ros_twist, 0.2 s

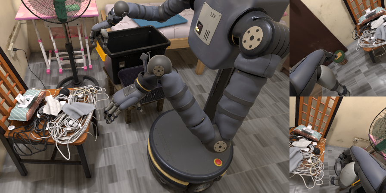R 494 -354 763, 12 12 -99, 88 -47 5, 29, tips 15 16 124, 15 75 125, 6 44 73, -10 41 66, -22 39 59. L 455 155 774, 0 0 -100, -100 0 0, 96, tips 15 12 123, 21 -106 124, 4 -106 125, -13 -107 122, -28 -104 102. Camera 540 626 1317, -23 -69 -69, -96 26 6

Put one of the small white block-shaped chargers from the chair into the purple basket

right_twist: {linear: {x: 0.218, y: 0.026, z: 0.048}, angular: {x: 0.16, y: -0.11, z: -0.61}}
right_gripper: {position: 0.015}
right_thumb: {thumb_x: 0.000, thumb_y: 0.003, thumb_z: 0.001}
right_index: {index_x: 0.000, index_y: 0.005, index_z: 0.002}
right_middle: {middle_x: 0.000, middle_y: 0.000, middle_z: 0.004}
right_ring: {ring_x: 0.000, ring_y: -0.005, ring_z: -0.001}
right_little: {little_x: 0.004, little_y: 0.000, little_z: 0.001}
left_twist: {linear: {x: 0.004, y: 0.019, z: -0.003}, angular: {x: 0.00, y: 0.00, z: 0.00}}
left_gripper: {position: 0.096}
left_thumb: {thumb_x: 0.000, thumb_y: 0.000, thumb_z: 0.000}
left_index: {index_x: 0.000, index_y: 0.000, index_z: 0.000}
left_middle: {middle_x: 0.000, middle_y: 0.000, middle_z: 0.000}
left_ring: {ring_x: 0.000, ring_y: 0.000, ring_z: 0.000}
left_little: {little_x: 0.000, little_y: 0.000, little_z: 0.000}
